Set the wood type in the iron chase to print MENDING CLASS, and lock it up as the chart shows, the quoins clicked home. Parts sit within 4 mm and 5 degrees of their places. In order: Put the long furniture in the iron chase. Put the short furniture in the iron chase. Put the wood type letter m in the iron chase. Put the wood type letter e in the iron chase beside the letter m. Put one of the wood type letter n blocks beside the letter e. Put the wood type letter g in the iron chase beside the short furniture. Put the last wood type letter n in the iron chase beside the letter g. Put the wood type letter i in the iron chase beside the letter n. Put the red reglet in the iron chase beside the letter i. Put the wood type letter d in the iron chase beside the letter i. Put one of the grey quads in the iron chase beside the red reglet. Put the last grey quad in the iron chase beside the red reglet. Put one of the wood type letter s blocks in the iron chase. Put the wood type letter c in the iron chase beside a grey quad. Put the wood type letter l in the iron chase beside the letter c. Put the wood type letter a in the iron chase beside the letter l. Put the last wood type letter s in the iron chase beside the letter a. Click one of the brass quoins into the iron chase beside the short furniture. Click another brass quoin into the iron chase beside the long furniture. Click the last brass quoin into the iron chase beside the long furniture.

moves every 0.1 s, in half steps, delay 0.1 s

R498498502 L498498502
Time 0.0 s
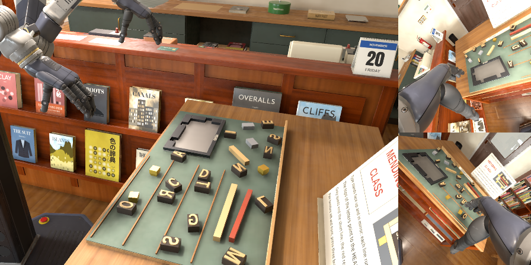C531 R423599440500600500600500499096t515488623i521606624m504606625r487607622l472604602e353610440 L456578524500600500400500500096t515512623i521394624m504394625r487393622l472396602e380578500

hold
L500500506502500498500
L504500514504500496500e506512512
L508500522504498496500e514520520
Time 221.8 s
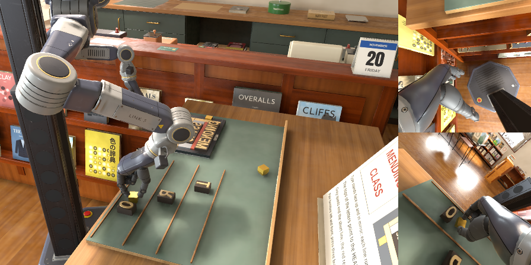C531 R463651424497600500400497504008t515531624i515563625m506544571r491540563l479539557e431566401 L432664561452583470417446484096t515512623i521394624m504394625r487393622l472396602e360603554

R496468502i507466483m500500497r500500497l500500498
R498462504500502500500m500500497r499500497l500500498e500464494
R504466518500510500500e514460496
R511472538500520500500m500500497r500501497l500501498e518478500
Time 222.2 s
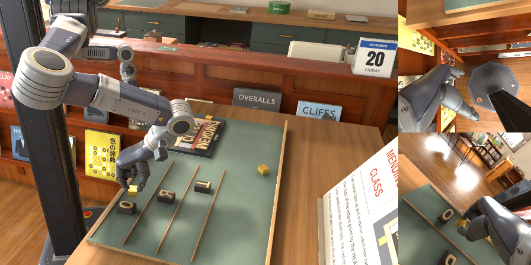C531 R463645425497600500400497506008t515531624i515563625m507544568r490540560l479540554e432559401 L432664561452583470417446484096t515512623i521394624m504394625r487393622l472396602e360603554

R519480572500536500500e518510504
R528486604500550500500m500500497r500501498l500501498e524530508
R530488620500558500500e524538510
R532490624500562500500e518540510
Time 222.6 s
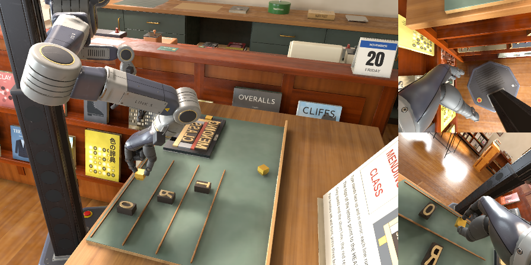C531 R468641442497600501406497535008t515531624i515563625m507544564r490541557l479541552e437564402 L432664561452583470417446484096t515512623i521394624m504394625r487393622l472396602e360603554

R532492624500562500500m500501499r500501499l500501499e516554516
R532494624502562498500e512556518
R532496626502564498500e514548518
R534498625500564498500r499502499e522540520
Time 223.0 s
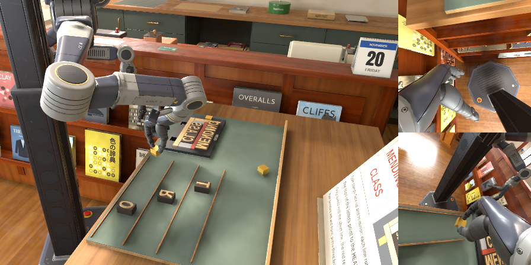C531 R476640469498600501433498574008t515531624i515563625m507545563r490542556l478542551e441574406 L432664561452583470417446484096t515512623i521394624m504394625r487393622l472396602e360603554

R534500625500564498500e528538524
R532500626502564498500e534536527
R532502626502564498500e542532531
R532504626502562498500
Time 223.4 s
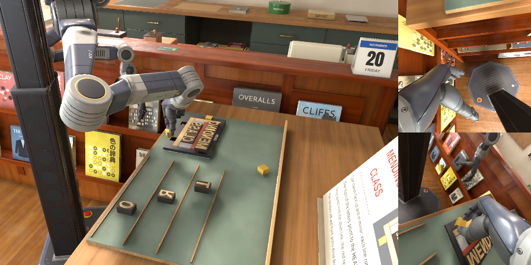C531 R484640496498600501475498597008t515531624i515563625m507545563r490543556l478542551e450582412 L432664561452583470417446484096t515512623i521394624m504394625r487393622l472396602e360603554

R532506624502560498500
R530508614502558496500
R521512586502544496500
R513516554502526498500
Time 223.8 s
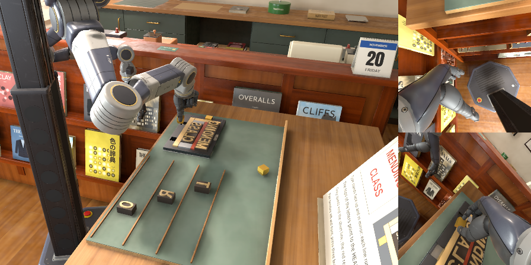C531 R491642521499600502518498598008t515531624i515563625m507545563r490543556l478542551e461590423 L432664561452583470417446484096t515512623i521394624m504394625r487393622l472396602e360603554

R506512524502514498500
hold
R498498500500500498500
hold
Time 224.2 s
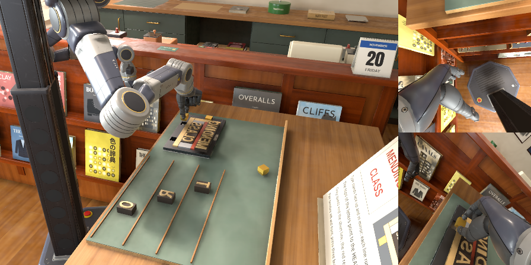C531 R492644526500600503527497596008t515531624i515563625m507545563r490543556l478542551e461593426 L432664561452583470417446484096t515512623i521394624m504394625r487393622l472396602e359603554

R498500502
R496510502500500498500
R496518502500498496500
R496518502
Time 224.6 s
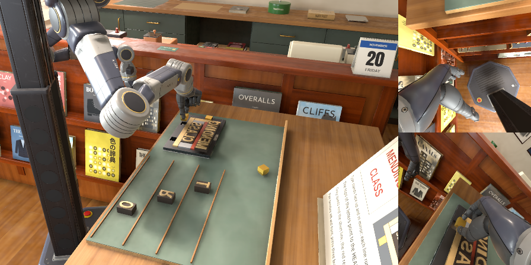C531 R492646526501600503526497597008t515531624i515563625m507545563r490543556l478542551e461594426 L432664561452583470417446484096t515512623i521394624m504394625r487393622l472396602e360603554

R498514500
R498514500
R500514500
R500514500
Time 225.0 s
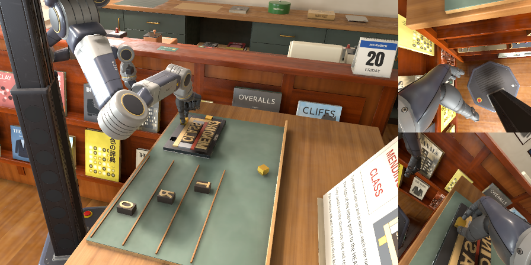C531 R492650526502600503525497597008t515531624i515563625m507545563r490543556l478542551e460595426 L432664561452583470417446484096t515512623i521394624m504394625r487393622l472396602e360603554

R498514500
R498514500
R498520500
R498522500
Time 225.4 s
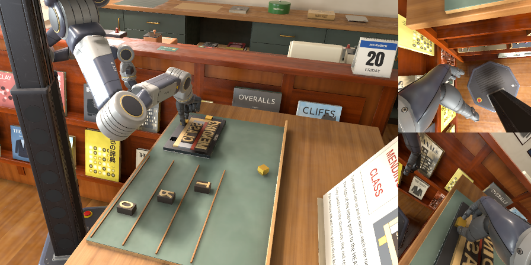C531 R492651526502600503526496597008t515531624i515563625m507545563r490543556l478542551e459596426 L431664561452583470417446484096t515512623i521394624m504394625r487393622l472396602e360603554

R498524500
hold
hold
R498514500
R498506500
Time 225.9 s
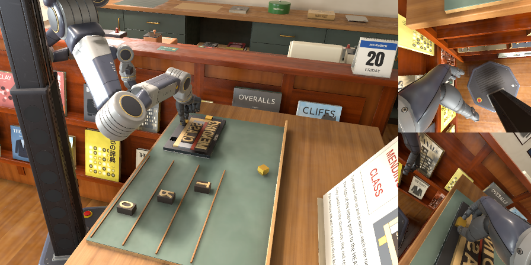C531 R492651526502600503526497597008t515531624i515563625m507545563r490543556l478542551e460596427 L431664561452583470417446484096t515512623i521394624m504394625r487393622l472396602e360603554

R498500502
R498496500
R498496500
R498496502
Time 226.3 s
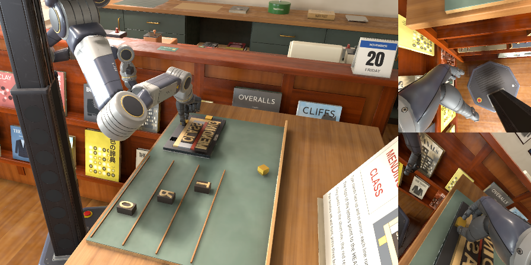C531 R492651526502600503525497597008t516531624i515563625m507545563r490543556l478542551e460596426 L432664561452583470417446484096t515512623i521394624m504394625r487393622l472396602e360603554

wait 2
R498498502t501519494i503481494
Rt499500500i500499500
Rt500499500i500502500
R498500500t500498500i500503500
R498500500t500497499i500503499
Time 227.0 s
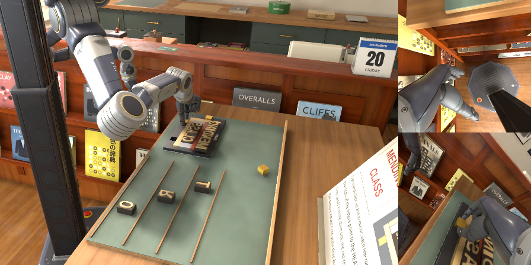C531 R492651526502600503525497597012t515528625i515565626m507545563r490543556l478542551e460596426 L432664561452583470417446484096t515512623i521394624m504394625r487393622l472396602e360603554

R498498500t500493500i500507500m500500502r500499502l500499501
R498496500t500495500i500505500m500500504r501497503l501497503
R498492500t500497500i500503500m500500506r500499505l500499504
R498484500m500500506r500499503l500499503
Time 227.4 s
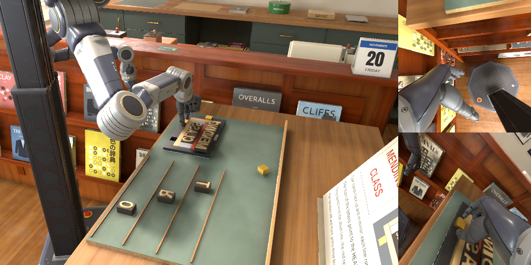C531 R492650526502600503525497597020t515522624i515571625m507545567r490541559l478540553e460595426 L432664561452583470417446484096t515512623i521394624m504394625r487393622l472396602e360603554

R498478498t500501500m500500506r500501505l500499506
R510474488500504500500m500499504r500499505
R524474474500510500500m499499504r500499505
R547480447500516500500m499500502e490474472
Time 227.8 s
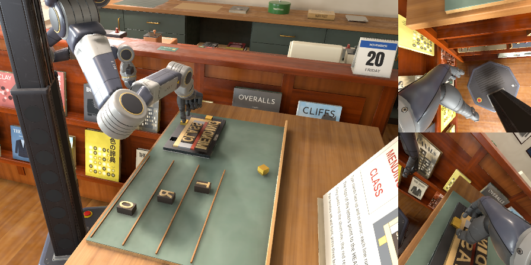C531 R495645523502600503529497596019t515523624i515571625m507544573r490540565l478539559e459593424 L432664561452583470417446484096t515512623i521394624m504394625r487393622l472396602e360603554

R571486425500522500500m500500501
R581490413500528500500
R583492409500528500500
R585494407498528500500
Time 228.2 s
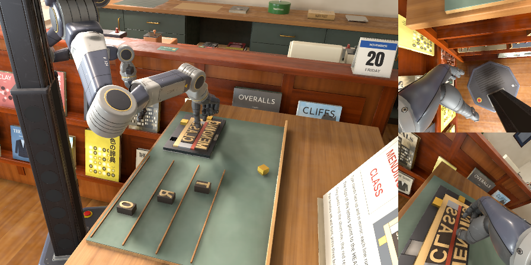C531 R512643504502600502547497588019t515523624i515571625m507544574r490540566l478539559e454588417 L432664561452583470417446484096t515512623i521394624m504394625r487393622l472396602e360603554

R585498409498528500500e492484486
R585500411500528500500e498486490
R585500409500528498500e502490494
R585502409498528498500e508492500
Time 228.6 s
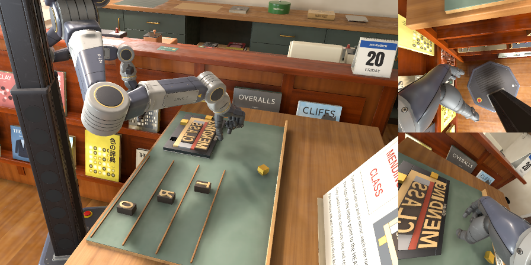C531 R531643483502600502564497576019t515523624i515571625m507544574r490540566l478539559e454585415 L432664561452583470417446484096t515512623i521394624m504394625r487393622l472396602e360604554

R585504409498528500500e516494506
R581506413500528500500e522494510
R575510419500526498500e524496512
R555516441498518498500
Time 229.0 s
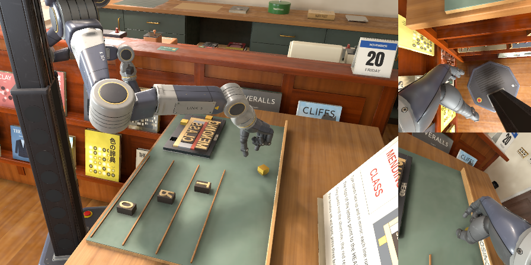C531 R550645464502600501579497561019t515523624i515571625m507544574r490540566l478539559e458584417 L432664561452583470417446484096t515512623i521394624m504394625r487393622l472396602e360603554

R531520466498512498500
R514512486
hold
hold
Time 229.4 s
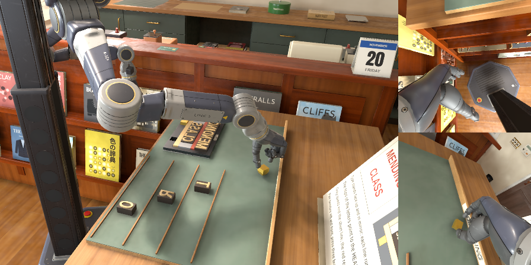C531 R555647459503600501582497557019t515523624i515571625m507544574r490540566l478539559e460585419 L432664561452583470417446484096t515512623i521394624m504394625r487393622l472396602e359603554

R496498502
hold
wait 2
R496498502
hold
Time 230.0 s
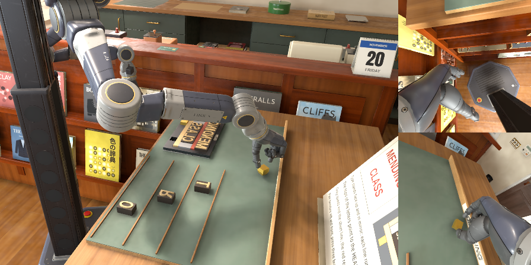C531 R554647459503600500582497557019t515523624i515571625m507544574r490540566l478539559e460585419 L432664561452583470417446484096t515512623i521394624m504394625r487393622l472396602e359603554

hold
hold
R498508502502500502500
R498520500
R498520500
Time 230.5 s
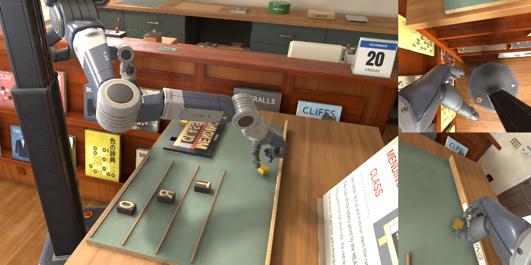C531 R554649459502600501582498557019t515523624i515571625m507544574r490540566l478539559e460586419 L432664561452583470417446484096t515512623i521394624m504394625r487393622l472396602e359603554

R498512500
R498504502
R498500502
hold
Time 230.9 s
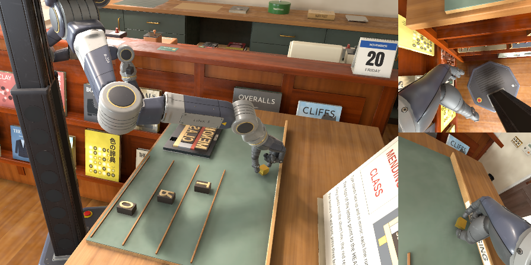C531 R554652459502600501582497557019t515523624i515571625m507544574r490540566l478539559e460587420 L432664561452583470417446484096t515512623i521394624m504394625r487393622l472396602e359603554

hold
Rt500505500i500496500
hold
Rt500505500i500495500
Rt500504500i500495500
Rt500504500i500495500
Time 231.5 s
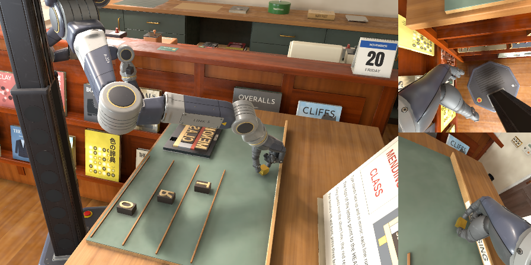C531 R554652459502600501582497557011t515529625i515566626m507544574r490540566l478539559e460587420 L432664561452583470417446484096t515512623i521394624m504394625r487393622l472396602e359603554

Rt500504500i499500500
Rt501512496i502488496m500500499r500500499l501501499
Rt502525490i504475490m500500497r500500497l501501498
Rt504534484i507465483l501501497
R498498502m500500497r500500497
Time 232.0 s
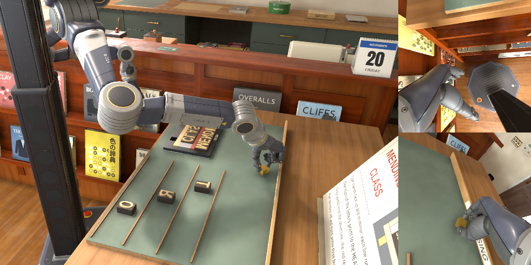C531 R554652458502600501582498557008t516531624i515564625m507544572r490540564l479540558e460587420 L432664561452583470417446484096t515512623i521394624m504394625r487393622l472396602e359603554

R498494502m500500497r500500497l501500498
R498484502m500500497l501500498
R498472500m500500497r500500497l500500498
R498464500
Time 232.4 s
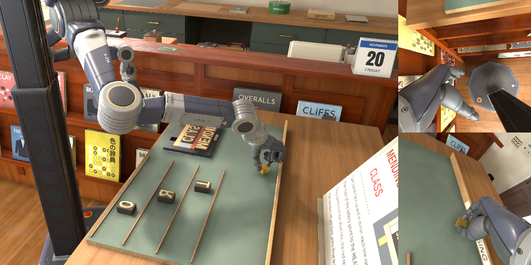C531 R554650459502600501582497557007t516532624i515564625m507544569r490540561l479540555e460586419 L432664561452583470417446484096t515512623i521394624m504394625r487393622l472396602e359603554

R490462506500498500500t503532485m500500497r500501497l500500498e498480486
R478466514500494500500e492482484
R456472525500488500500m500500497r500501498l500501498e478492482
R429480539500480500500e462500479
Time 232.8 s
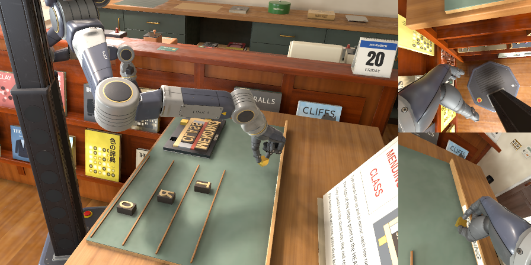C531 R551643460502600501580497560007t516532624i515564625m507544565r490541558l479540553e457583416 L432664561452583470417446484096t515512623i521394624m504394625r487393622l472396602e359603554

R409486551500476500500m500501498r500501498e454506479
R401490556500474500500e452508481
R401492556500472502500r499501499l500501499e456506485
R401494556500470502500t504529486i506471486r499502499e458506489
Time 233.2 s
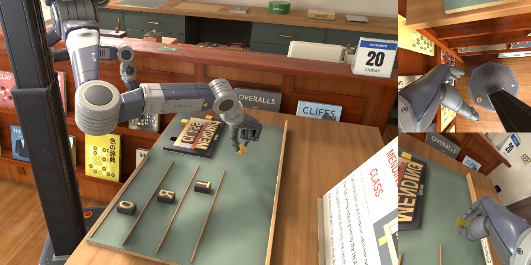C531 R532640471502600502568497573000t516543620i517551621m507545563r490542556l478541552e446584411 L432664561452583470417446484096t515512623i521394624m504394625r487393622l472396602e359603554

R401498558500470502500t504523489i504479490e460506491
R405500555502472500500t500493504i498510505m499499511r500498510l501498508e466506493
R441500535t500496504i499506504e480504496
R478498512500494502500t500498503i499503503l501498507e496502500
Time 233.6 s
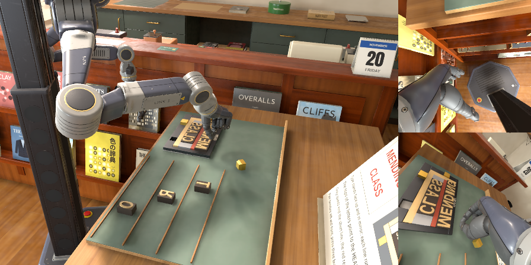C531 R512640483502600502551497586000t515541622i517554624m506544568r490541560l479540555e439586410 L432664561452583470417446484096t515512623i521394624m504394625r487393622l472396602e360604554

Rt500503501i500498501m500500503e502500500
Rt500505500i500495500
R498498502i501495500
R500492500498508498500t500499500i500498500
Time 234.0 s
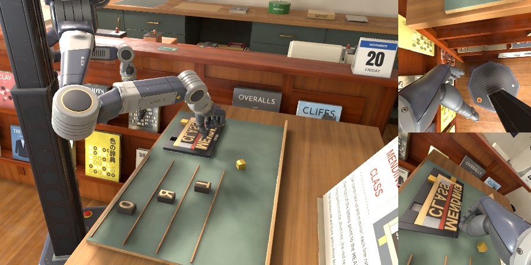C531 R511640483501600502550497586000t515542625i516555626m506544574r490540566l479539559e439586410 L432664561452583470417446484096t515512623i521394624m504394625r487393622l472396602e360604554

R504486496498518496500t500491500i499507500
R512486492494538494500t500484500i499514500
R522492488490560490500t500484500i499517500
R528496484488572490500i499511499e488554530
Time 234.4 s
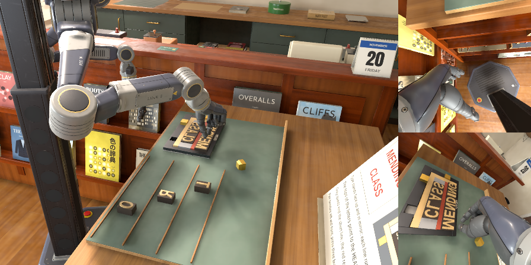C531 R513638481504600498568498574007t515531625i516562626m506544574r490540566l479539559e437587410 L432664561452583470417446484096t515512623i521394624m504394625r487393622l472396602e360603554

R532496484488578490500
R534496483486582490500
R534500483482582494500
R536502481482580498500e573540569
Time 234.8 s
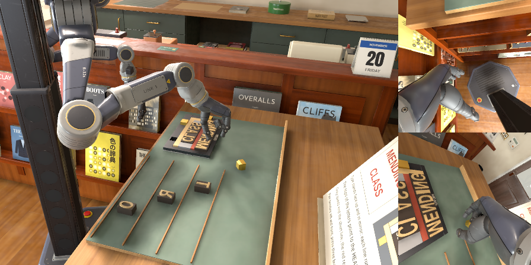C531 R520637477506599485597498523018t515524625i515570625m506544574r490540566l479539559e442602423 L432664561452583470417446484096t515512623i521394624m504394625r487393622l472396602e360603554

R536506481482580500500e587522567
R536508481482580502500e593508571
R534510481482580506500e595496575
R536510479482580508500e593484575
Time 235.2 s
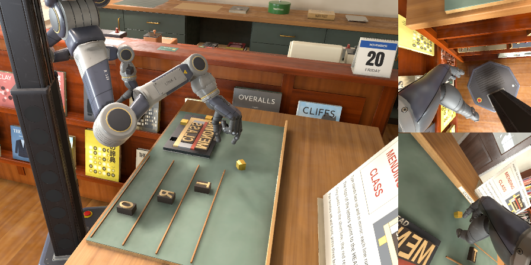C531 R528639472492596474593498464018t515524625i515570625m506544574r490540566l479539559e461605438 L432664561452583470417446484096t515512623i521394624m504394625r487393622l472396602e360603554

R536512479484580510500e587476577
R534512479486576510500e577470575
R532514480490570512500e567464571
R524516484492558510500e553466563
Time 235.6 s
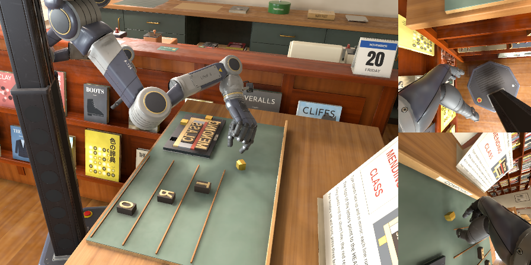C531 R536641467468591475557498418018t515524625i515570625m506544574r490540566l479539559e478598454 L432664561452583470417446484096t515512623i521394624m504394625r487393622l472396602e359603554

R514522488496540506500
R506520492498522504500
R502510496
hold
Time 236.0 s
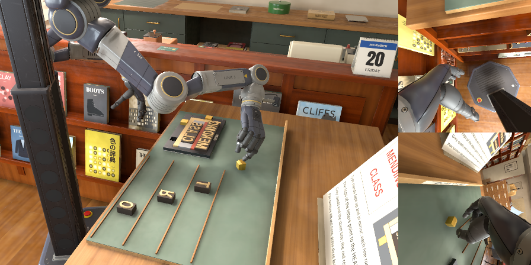C531 R538646465457589483533498406018t515524625i515570625m506544574r490540566l479539559e483595461 L432664561452583470417446484096t515512623i521394624m504394625r487393622l472396602e359603554

R498498500500500498500
hold
hold
hold
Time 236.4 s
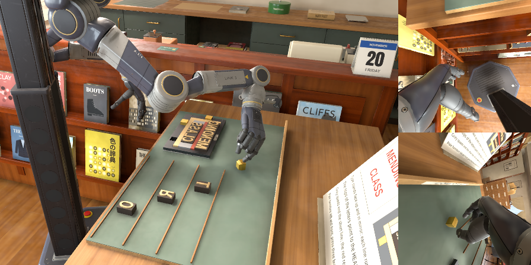C531 R539646465458589483533498406018t515524625i515570625m506544574r490540566l479539559e483595461 L432664561452583470417446484096t515512623i521394624m504394625r487393622l472396602e359603554

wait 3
R498512500
R498526498
R498528498
R498526500
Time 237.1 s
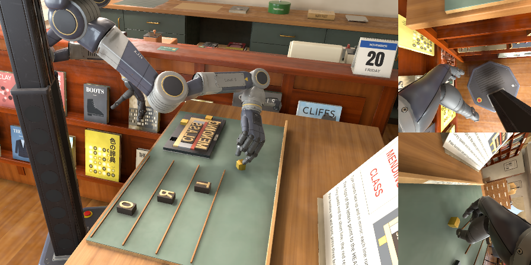C531 R538649464458589483533498406018t515524625i515570625m506544574r490540566l479539559e482596462 L432664561452583470417446484096t515512623i521394624m504394625r487393622l472396602e359603554

R498522500
R498518502
R498510502
hold
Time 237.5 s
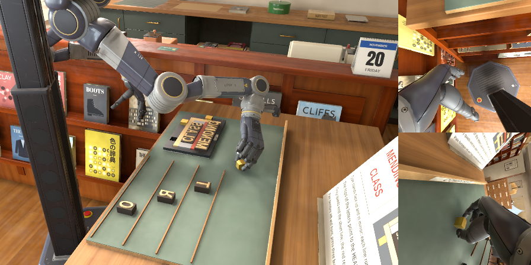C531 R539654464458589483533498406018t515524625i515570625m506544574r490540566l479539559e482597463 L432664561452583470417446484096t515512623i521394624m504394625r487393622l472396602e359603554

hold
Rt500507500i500496500
hold
Rt500507500i500496500
Rt500501499i500495500
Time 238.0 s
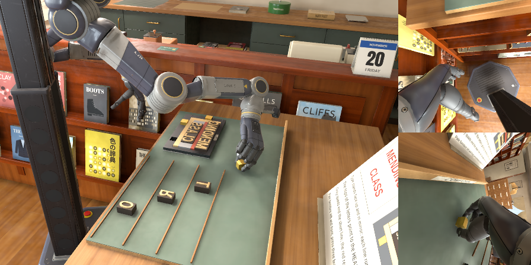C531 R538654464458589483533498406011t515529625i515567625m506543574r490540566l479539559e482597463 L432664561452583470417446484096t515512623i521394624m504394625r487393622l472396602e359603554

hold
Rt500505499
R498498500t501513497i501492497m500500498r500500498l500500498
Rt502520495i503486495m500500497r500500497
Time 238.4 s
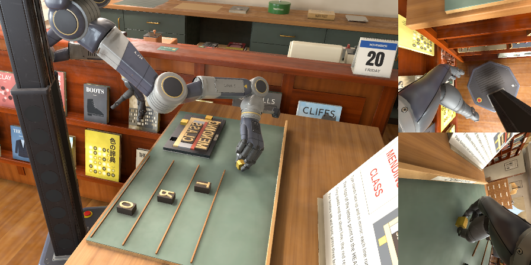C531 R538654464458589483533498406010t515529624i515565626m506543574r490540566l479539559e482597463 L432664561452583470417446484096t515512623i521394624m504394625r487393622l472396602e359603554

R498496500t502519494i503485494m500500497l501500497
R498490500i502484495m500500497r500500497
R498478500m500500497r500500497l501501497
R498456500t501516495i502483495m500500497
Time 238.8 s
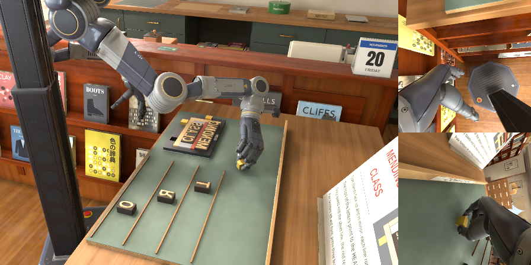C531 R538653464458589483533498406008t515532624i515565625m506544570r490540562l479539556e482597462 L432664561452583470417446484096t515512623i521394624m504394625r487393622l472396602e359603554

R498440500m500500497r500500497l500500498
R498448500502496492500m500500497r500501497l500500498
R496464500506490482500
R490480498513482468500m500500497r500501498l500501498e453530441
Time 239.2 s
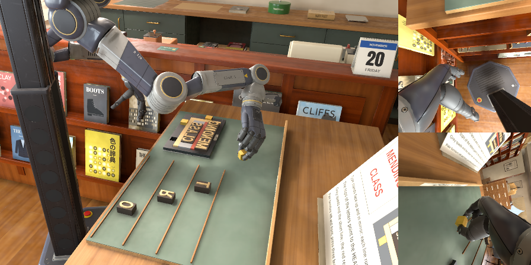C531 R539643464463591483535497406008t515532624i515565625m507544567r490540559l479540553e480597457 L432664561452583470417446484096t515512623i521394624m504394625r487393622l472396602e359603554

R488486496521474456500
R486490494529470450500
R488494494535468445500m500501498r500501499l500501499
R488498494537468445500e357566466
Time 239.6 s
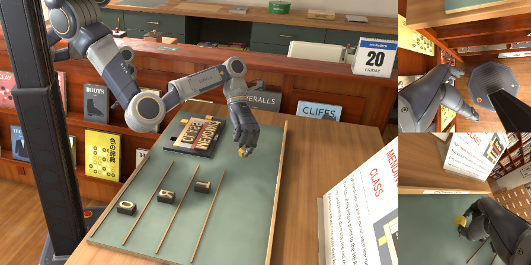C531 R538641463498600497553498415008t515532624i515565625m507544564r490541557l478541552e458609443 L432664561452582470417446484096t515512623i521394624m504394625r487393622l472396602e359603554

R490500496539468449500e348562498
R490504496543468453500r500501499e347566556
R492508496545468455500e364560610
R496510492537474461500e408538611
